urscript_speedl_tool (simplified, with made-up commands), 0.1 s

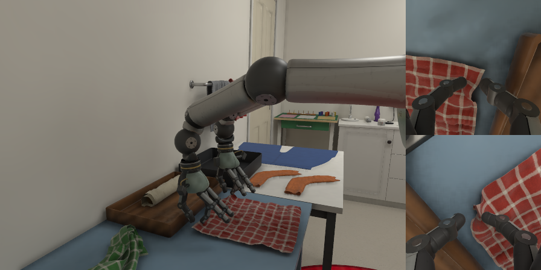R 95 405 1006, 8 99 -9, 62 -12 -78, 21, tips 0 -20 145, 23 102 129, 0 19 146, -23 102 129. L -19 404 785, 11 99 -5, -91 12 39, 16, tips 0 17 145, 23 -103 129, 0 -17 147, -23 -100 131. Camera 448, 0 19 98, 100 0 0

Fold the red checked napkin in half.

right: speedl(in_tool([0.004, 0.029, -0.094, 0.19, -0.01, 0.30]), a=5)
right: rq_move(182)
right: set_thumb([0.000, -0.031, 0.000])
right: set_index([0.000, 0.000, 0.000])
right: set_middle([0.000, 0.033, 0.000])
right: set_ring([0.000, 0.000, 0.000])
left: speedl(in_tool([0.008, -0.059, -0.097, -0.14, -0.03, -0.51]), a=5)
left: rq_move(198)
left: set_thumb([0.000, 0.030, 0.000])
left: set_index([0.000, 0.000, 0.000])
left: set_middle([0.000, -0.030, 0.000])
left: set_ring([0.000, 0.000, 0.000])
